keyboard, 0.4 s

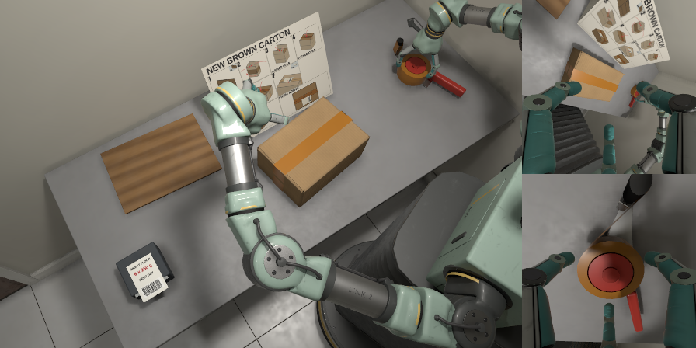R 550 1181 947, -1 100 1, 100 1 8, 111, tips 0 -62 147, 55 32 147, -55 32 147. L 0 826 515, 26 84 48, -26 -42 87, 88, tips 0 52 146, 45 -26 147, -45 -26 147. Base. Camera 1252, 0 92 40, 100 0 0

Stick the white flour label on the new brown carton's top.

R> a12 r30 s10 i2 q2 j6 x26 thumb 0 6 0 index -13 -8 0 middle 14 -8 0
